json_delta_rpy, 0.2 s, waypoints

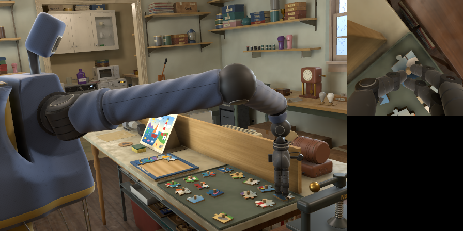R 792 -563 35, -1 0 -100, -80 -59 1, 0, tips 0 -8 176, 15 19 178, -15 8 177. Base. Camera -372 -1386 656, 60 78 -20, 78 -62 -8

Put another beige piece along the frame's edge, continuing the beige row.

{"arm": {"position": {"x": -0.3, "y": 0.0, "z": 10.1}, "thumb": {"thumb_x": 0.0, "thumb_y": 2.7, "thumb_z": -0.9}, "index": {"index_x": 0.0, "index_y": -4.6, "index_z": -0.9}, "middle": {"middle_x": 0.0, "middle_y": -0.6, "middle_z": -0.2}}}
